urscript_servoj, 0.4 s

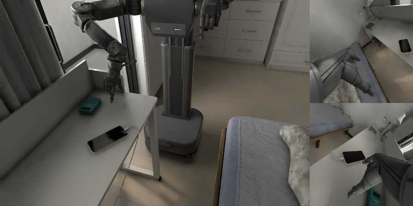R joints 96 38 -115 107 -133 60 -92, 552 -125 877, -1 0 -100, 100 0 -1, 61, tips 13 -11 103, 13 89 104, 5 37 63, -9 34 56, -18 33 50. L joints -17 132 35 114 105 -57 56, 489 234 1164, -2 -8 -100, -100 -7 2, 61, tips 13 11 103, 13 -89 104, 5 -37 62, -8 -34 56, -18 -32 50. Torso joints 695. Camera 1217 327 1414, -74 -29 -61, -33 94 -6
servoj([1.6673, 0.6584, -2.0153, 1.8690, -2.3161, 1.0424, -1.6138]) # right
rq_move(62) # right
set_thumb([0.013, -0.011, 0.103]) # right
set_index([0.013, 0.089, 0.104]) # right
set_middle([0.005, 0.037, 0.063]) # right
set_ring([-0.009, 0.034, 0.056]) # right
set_little([-0.018, 0.033, 0.050]) # right
servoj([-0.2961, 2.2958, 0.6055, 1.9921, 1.8289, -0.9952, 0.9698]) # left
rq_move(63) # left
set_thumb([0.013, 0.011, 0.103]) # left
set_index([0.013, -0.089, 0.104]) # left
set_middle([0.005, -0.037, 0.062]) # left
set_ring([-0.008, -0.034, 0.056]) # left
set_little([-0.018, -0.032, 0.050]) # left
set_torso([0.695])

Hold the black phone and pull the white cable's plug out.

servoj([1.6673, 0.6588, -2.0152, 1.8696, -2.3173, 1.0425, -1.6127]) # right
rq_move(63) # right
set_thumb([0.013, -0.010, 0.103]) # right
set_index([0.014, 0.089, 0.104]) # right
set_middle([0.005, 0.036, 0.063]) # right
set_little([-0.018, 0.032, 0.050]) # right
servoj([-0.1472, 1.9521, 0.2233, 1.9042, 1.9181, -0.9088, 0.9281]) # left
set_thumb([0.013, 0.010, 0.103]) # left
set_index([0.014, -0.089, 0.104]) # left
set_middle([0.005, -0.036, 0.063]) # left
set_ring([-0.009, -0.034, 0.056]) # left
